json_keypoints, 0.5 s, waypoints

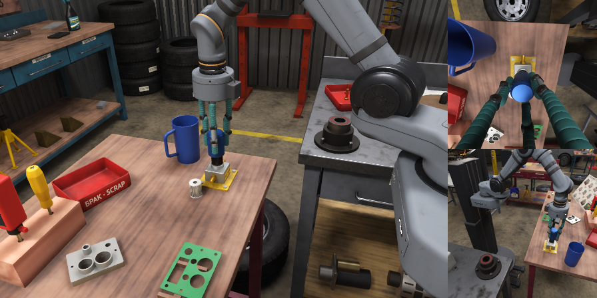R 567 -182 120, 0 0 -100, -72 -70 -1, 43. Base. Camera 279 552 582, 29 -80 -52, -95 -32 -3
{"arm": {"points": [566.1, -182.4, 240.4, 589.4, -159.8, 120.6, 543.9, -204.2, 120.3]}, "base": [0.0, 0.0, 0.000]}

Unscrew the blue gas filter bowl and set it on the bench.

{"arm": {"points": [546.1, -134.8, 271.4, 567.6, -115.3, 151.5, 524.8, -154.0, 151.4]}}
